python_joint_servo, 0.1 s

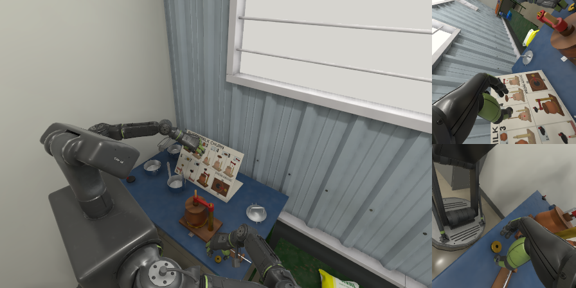R joints 67 44 -102 101 107 -51 -78, 335 -113 41, 0 0 -100, -49 87 0, 47, tips 15 16 124, 24 78 126, 7 78 125, -10 40 66, -22 39 59. L joints 78 70 -77 104 96 -41 -50, 541 275 280, 50 5 -87, -33 94 -13, 32, tips 15 -23 124, 23 -70 125, 7 -70 126, -10 -40 66, -22 -39 60. Torso joints 459. Base. Camera 6 -424 961, 56 59 -58, 73 -68 2
right.servo_j([1.170, 0.773, -1.777, 1.759, 1.867, -0.897, -1.359])
right.gripper.move(0.047)
right.move_thumb(0.015, 0.016, 0.124)
right.move_index(0.024, 0.078, 0.126)
right.move_middle(0.007, 0.078, 0.125)
right.move_ring(-0.010, 0.040, 0.066)
right.move_little(-0.022, 0.039, 0.059)
left.servo_j([1.353, 1.223, -1.344, 1.816, 1.668, -0.709, -0.869])
left.gripper.move(0.032)
left.move_thumb(0.015, -0.023, 0.124)
left.move_index(0.023, -0.070, 0.125)
left.move_middle(0.007, -0.070, 0.126)
left.move_ring(-0.010, -0.040, 0.066)
left.move_little(-0.022, -0.039, 0.060)
torso.move(0.459)
base.move(0.000, 0.000, 0.000)

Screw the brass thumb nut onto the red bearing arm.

right.servo_j([1.161, 0.763, -1.783, 1.746, 1.855, -0.895, -1.364])
right.gripper.move(0.040)
right.move_thumb(0.015, 0.022, 0.124)
right.move_index(0.024, 0.072, 0.126)
right.move_middle(0.007, 0.073, 0.125)
right.move_little(-0.021, 0.039, 0.059)
left.servo_j([1.353, 1.223, -1.344, 1.815, 1.669, -0.709, -0.870])
left.move_middle(0.006, -0.071, 0.125)
left.move_little(-0.021, -0.039, 0.060)
